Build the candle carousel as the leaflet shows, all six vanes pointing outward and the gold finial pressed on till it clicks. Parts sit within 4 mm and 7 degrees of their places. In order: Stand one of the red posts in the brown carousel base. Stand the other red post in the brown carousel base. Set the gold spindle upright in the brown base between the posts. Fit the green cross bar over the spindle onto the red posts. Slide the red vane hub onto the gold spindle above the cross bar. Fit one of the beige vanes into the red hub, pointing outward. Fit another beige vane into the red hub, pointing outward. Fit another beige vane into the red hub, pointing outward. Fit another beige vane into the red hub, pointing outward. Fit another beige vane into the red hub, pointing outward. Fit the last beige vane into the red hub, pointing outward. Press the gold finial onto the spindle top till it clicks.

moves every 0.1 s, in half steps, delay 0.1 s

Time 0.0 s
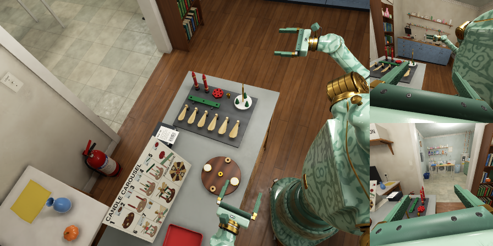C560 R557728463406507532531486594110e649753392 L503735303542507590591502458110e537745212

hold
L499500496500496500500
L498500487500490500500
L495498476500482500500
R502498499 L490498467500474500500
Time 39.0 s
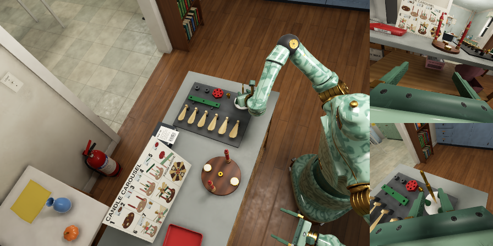C560 R517782439481561577597501523034e566719448 L536812281413516547547497588110e645785220

R498506512
R501500504
hold
R502498500500500500466
hold
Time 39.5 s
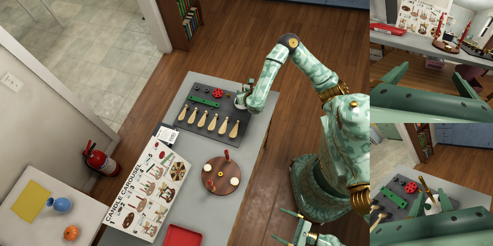C560 R517783441481560577597501523034e567720451 L536812281413516547547497588110e645785220

hold
hold
hold
hold
R500482500
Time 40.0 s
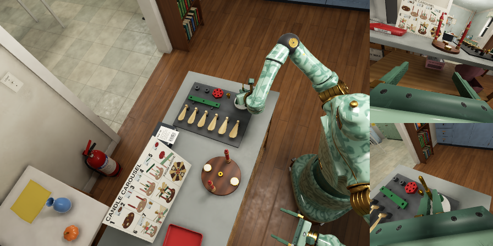C560 R517783441481560577597501523007e567720451 L536812281413516547547497588110e645785220

R500462498
R499450492500496500500
R493444481500488502500
R478442457500478502500
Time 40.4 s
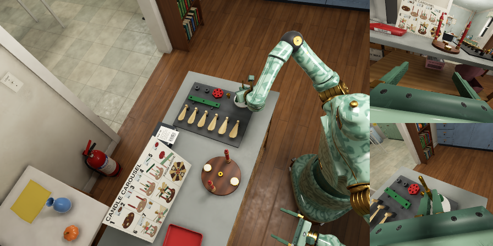C560 R516775440480561577597500525007e570717450 L536812281413516547547497588110e645785220

R460446433500470500500
R444458421500466500500
R434466419500464500500
R428474420500462500500
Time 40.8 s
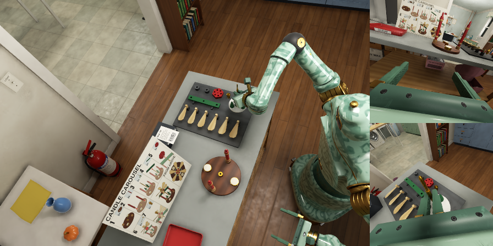C560 R506764425463561570589500546007e570712443 L536812281413516547547497588110e645785220

R425480418500462502500
R423486416500464502500
R425490416500464502500
R427494414500462500500
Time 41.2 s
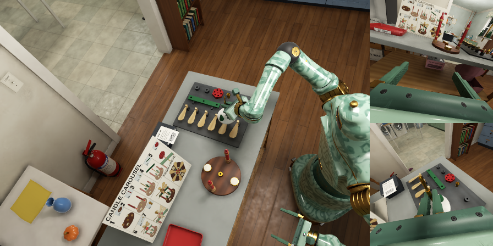C560 R489760407446560558573500568007e563714433 L536812281413516547547497588110e645785220

R430498411498462500500
R434502409498464502500
R440504406500464502500
R449508400500462502500
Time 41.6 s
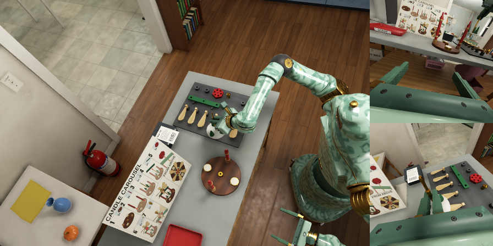C560 R474760387432561542552500585007e555720424 L536812281413516547547497588110e645785220

R459512397498462502500
R471518395498464502500
R486522393500464500500
R507526394500462500500
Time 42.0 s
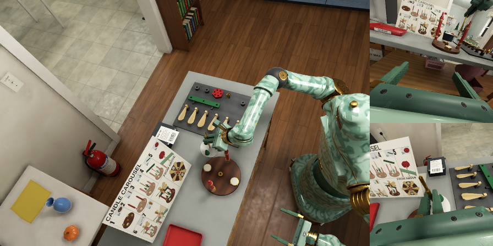C560 R466763364423560522527500596007e549727413 L536812281413516547547497588110e645785220

R522528400500464502500
R534526416500468502500
R539522434500474500500
R532518457498482498500
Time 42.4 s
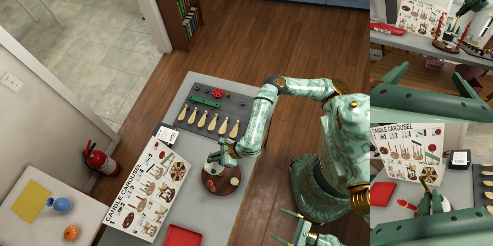C560 R471769344420560502502499600007e547731407 L536812281413516547547497588110e645785220

R523514474498488500500
R511508490500494500500
R506502497
hold
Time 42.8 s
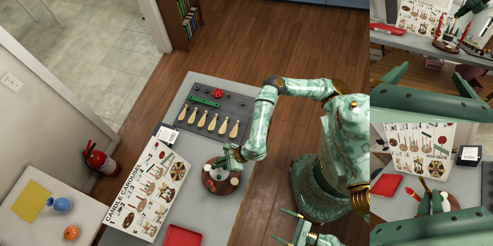C560 R475771339420560496494500600007e546732407 L536812281413516547547497588110e645785220

hold
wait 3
R502508500500498500500
R502518500
R500520500
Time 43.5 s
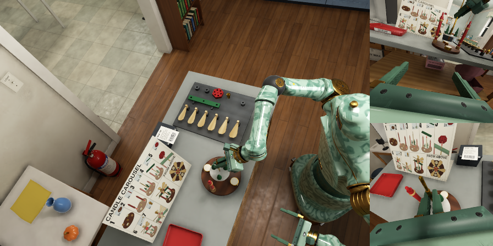C560 R475772338420560495494500600007e546733408 L536812281413516547547497588110e645785220

R502518500
R502516500
R502514500
R502516500
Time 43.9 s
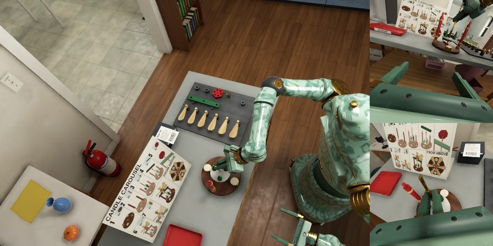C560 R475777338421560495493499600007e545735408 L536812281413516547547497588110e645785220

R502518500
R500518502
R500518502
hold
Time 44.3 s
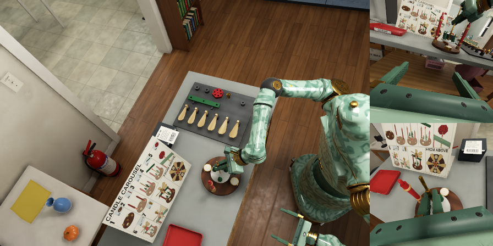C560 R475781338421560495493500600007e544736408 L536812281413516547547497588110e645785220

R502504500
hold
hold
R500504500500500498517
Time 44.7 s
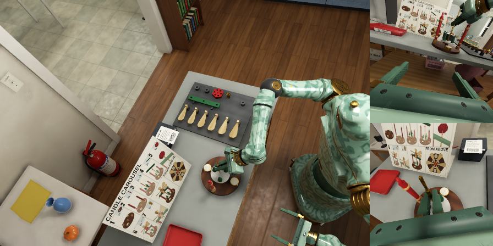C560 R475782338420560495493499600007e544737408 L536812281413516547547497588110e645785220

hold
hold
hold
hold
hold
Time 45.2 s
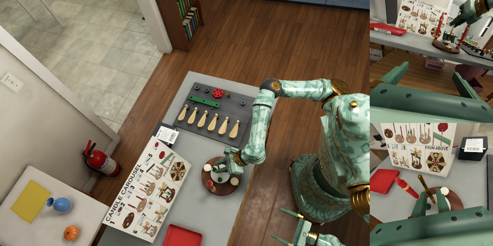C560 R475782338421561495493500600024e544737408 L536812281413516547547497588110e645785220

R514488502
R529474504
R538458509 L502498500
R541446516500502500503
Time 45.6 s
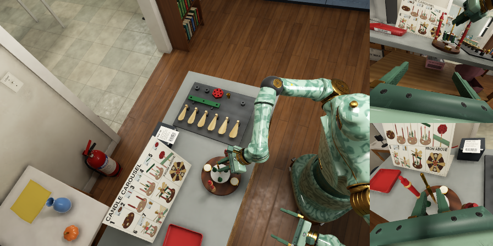C560 R479779339421561495493500600024e545735409 L536812281413516547547497588110e645785220

R541436534500506500500
R539434557500512498500
R524452581502514498500
R507476600501514496500
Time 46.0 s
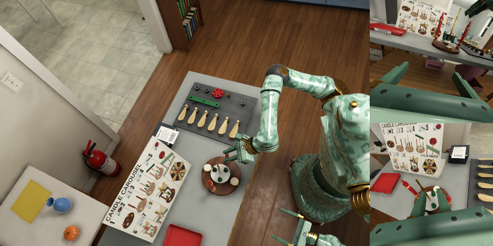C560 R487765348421561499499500600027e550725416 L536812281413516547547497588110e645785221

R492498608499514496500
R485512607500514498504
R483522606500516498500
R483528604500516498500
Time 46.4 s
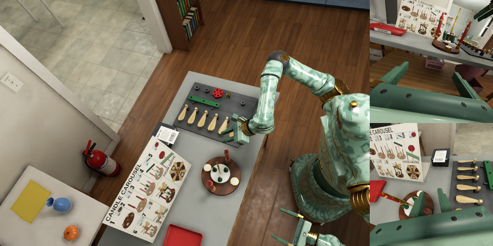C560 R485766371422562507509500600031e554724432 L536812281413516547547497588110e645785221

R482532602501514496500e517516560
R484534601501514496504
R484534601500514498500
R484538599500514498500
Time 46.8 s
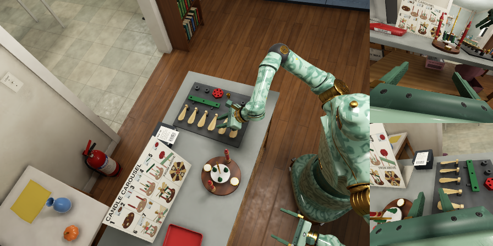C560 R482773394425564515520500598035e557728447 L536812281413516547547497588110e645785221

R486538599500514498500
R488538599500514498503
R490540596500514498500e522524543
R490542596500514498500
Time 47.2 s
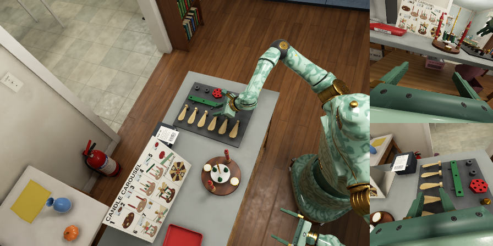C560 R479782416428566522530500595038e562736459 L536812281413516547547497588110e645785221

R488544595500514498500
R487548591500514498504
R485546575500512498500
R484542557500510498500
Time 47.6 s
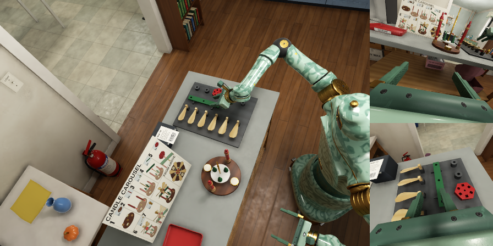C560 R476793436432567529540500592042e566743467 L536812281413516547547497588110e645785221

R487534536500508500500
R489524520
R493512509500502500500
hold
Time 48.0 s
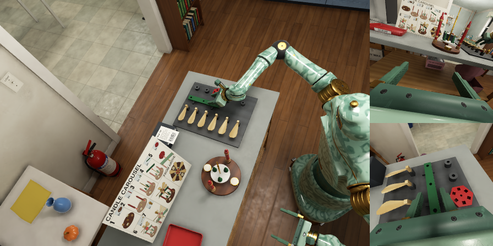C560 R473800444434567532544500590042e566748469 L536812281413516547547497588110e645785221

hold
hold
R500500500
hold
hold
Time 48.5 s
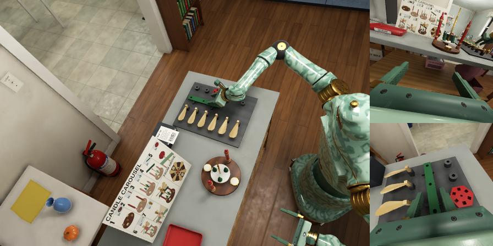C560 R473800444434568533544500590042e565748469 L536812281413516547547497588110e645785221

hold
R494510501
R486524504
R483534507500500498500
R481534507
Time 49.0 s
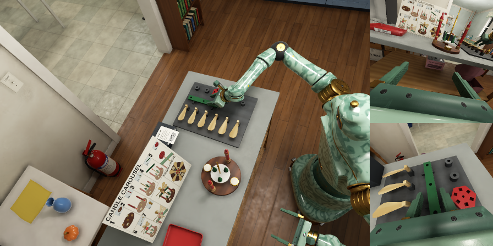C560 R471803444434568533544500590042e564749468 L536812281413516547547497588110e645785221

R485526506
R489518506
hold
hold
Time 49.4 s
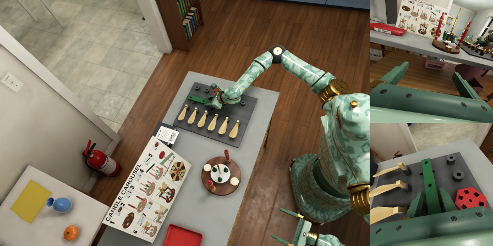C560 R467809446435568533544500590042e561753466 L536812281413516547547497588110e645785221

hold
R500500500500500500460
R500500500500500500460
R502500500500500500469
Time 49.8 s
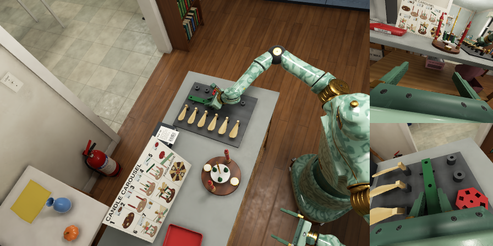C560 R467809446435568533544500590027e561753466 L536812281413516547547497588110e645785221

hold
hold
hold
R500478498500496500500e506482501
R501456492500492500500
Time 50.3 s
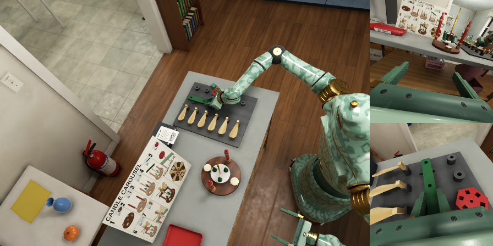C560 R467809446434568532544499590027e561753466 L536812281413516547547497588110e645785221

R504434473500482500500
R507422450500470500500
R512424430500464500500
R518432415500462500500
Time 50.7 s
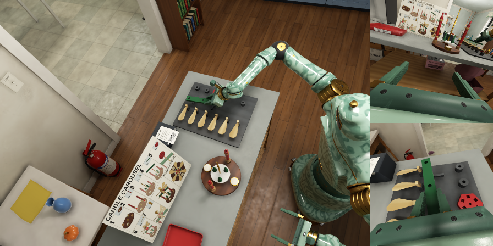C560 R468795437430568520528500596027e564747468 L536812281413516547547497588110e645785221

R523436408500462500500
R527436409500462500500e507474495
R532434413500462500500e512470496
R534430414498462500500e509470493
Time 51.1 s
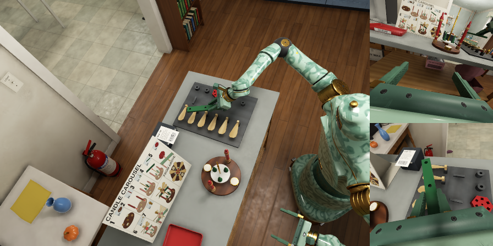C560 R473781418427568500499499600027e566742467 L536812281413516547547497588110e645785221

R534430414498462500500
R532430413500460500500
R529436409500460500500
R526444403498462500500
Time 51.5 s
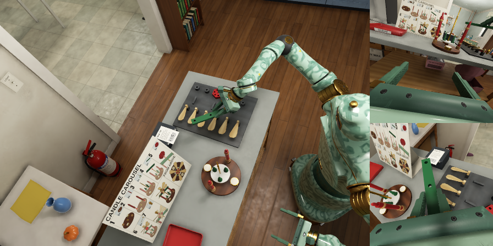C560 R480765399430568479470499595027e567735464 L536812281413516547547497588110e645785221

R523454398498462500500
R519460394500462500500
R516468390498462500500
R514476389498462500500e466492444
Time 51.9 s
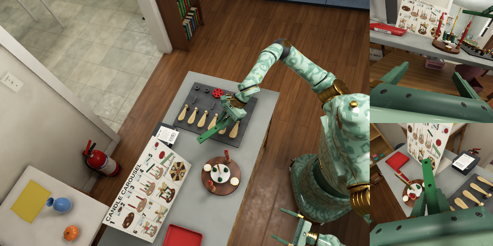C560 R485756376439569460444499583027e562732456 L536812281413516547547497588110e645785220

R512484389498462500500
R510488389498464502500
R508496400498468502500
R506500416498472500500
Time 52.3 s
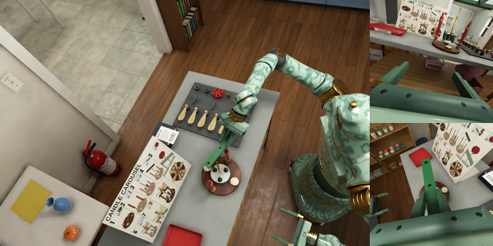C560 R487753351453568444423499564027e553731442 L536812281413516547547497588110e645785220

R504502443498478500500
R501504465498486500500
R502502484
R501500494
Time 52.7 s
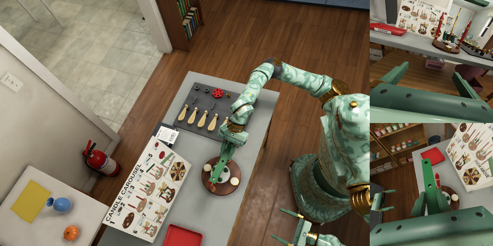C560 R487753340461568438415500552027e548734432 L536812281413516547547497588110e645785220

hold
hold
hold
R487502508
R474504514502498500500
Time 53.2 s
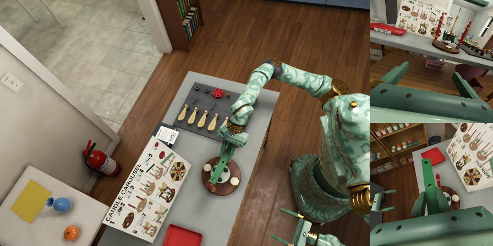C560 R487753339461568437415500553027e548734432 L536812281413516547547497588110e645785220

R470506516
R476504514
R487504508
R494504503
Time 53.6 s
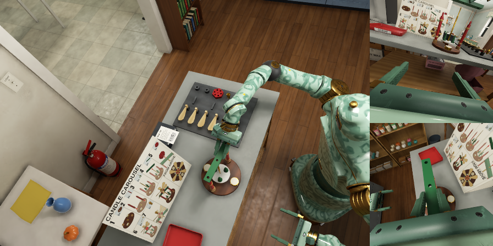C560 R481755342462568438414500552027e547736431 L536812281413516547547497588110e645785220

R498506502
R500508502
R502508502
R502510500
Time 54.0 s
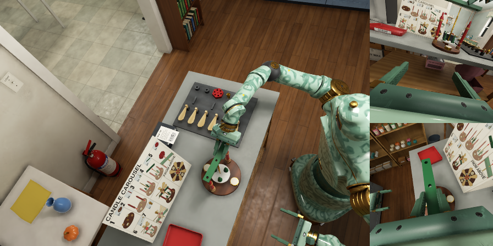C560 R481757343462568438414500552027e546737431 L536812281413516547547497588110e645785220

R502514500
R500520500
R500530502
R502536502
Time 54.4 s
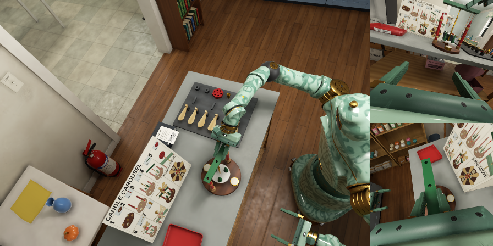C560 R481761343462568438414500552027e546738432 L536812281413516547547497588110e645785220

R502532500
R500528500
R500526500
R502524502
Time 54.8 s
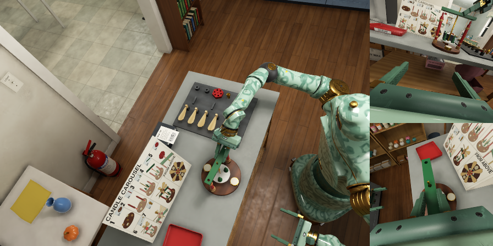C560 R481768343462568438414500552027e545742433 L536812281413516547547497588110e645785220

R502524502
R502522500
R500514500
hold
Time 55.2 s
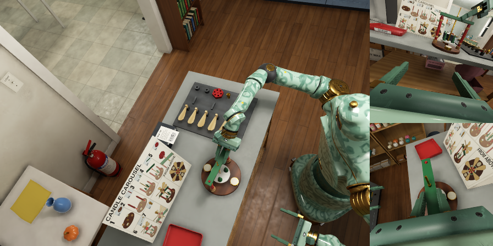C560 R481774343462568438414500552027e544745435 L536812281413516547547497588110e645785220

hold
hold
R502498500500500500510
hold
hold
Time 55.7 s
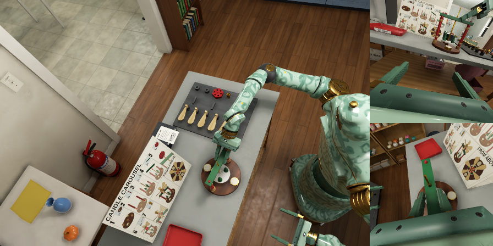C560 R481774343462569438414500552037e544745435 L536812281413516547547497588110e645785220

hold
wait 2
R501486504
R502474512500500500503
R507470535498500502500
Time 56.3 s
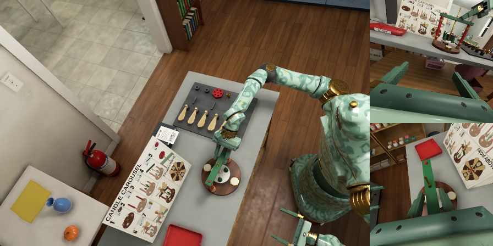C560 R481772343462569438414500552037e544745435 L536812281413516547547497588110e645785220

R511470561498500502503
R513472587498498500500e532494568
R510474600496498501503
R505478606496498503500
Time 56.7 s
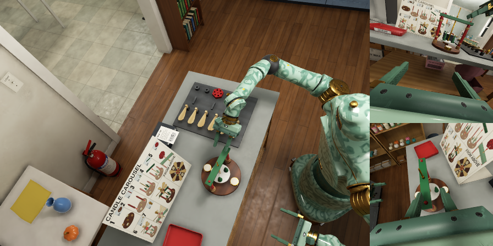C560 R483766358462567436414500551046e549743445 L536812281413516547547497588110e645785221

R502486609498496502503
R500494609498496500500
R498502609496498501504
R494514610496498503500
